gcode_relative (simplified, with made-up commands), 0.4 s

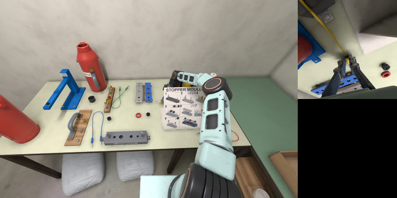R 683 18 23, 4 29 -96, -98 17 1, 13. Base. Head 0 47. Camera -1 135 782, 68 0 -73, 0 -100 0

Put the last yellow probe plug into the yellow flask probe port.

G91 G1 X0.9 Y-0.2 Z34.0 A-1.0 B0.0 C0.5 S0.1
